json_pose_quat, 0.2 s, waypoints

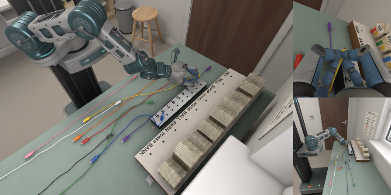R 598 296 790, 47 76 -46, 79 -59 -16, 5, tips 0 -11 154, 9 0 153, 0 13 154, -14 0 156. Camera 841 -270 1404, -43 41 -80, 74 68 -5
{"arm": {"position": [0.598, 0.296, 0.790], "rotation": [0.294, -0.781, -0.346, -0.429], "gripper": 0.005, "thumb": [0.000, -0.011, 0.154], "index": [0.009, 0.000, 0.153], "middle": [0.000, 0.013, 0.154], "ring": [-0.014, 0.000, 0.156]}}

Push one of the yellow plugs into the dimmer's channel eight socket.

{"arm": {"position": [0.593, 0.296, 0.799], "rotation": [0.281, -0.789, -0.343, -0.424], "gripper": 0.000, "thumb": [0.000, 0.002, 0.146], "index": [-0.013, 0.000, 0.138], "middle": [0.000, -0.013, 0.137], "ring": [0.015, 0.000, 0.136]}}
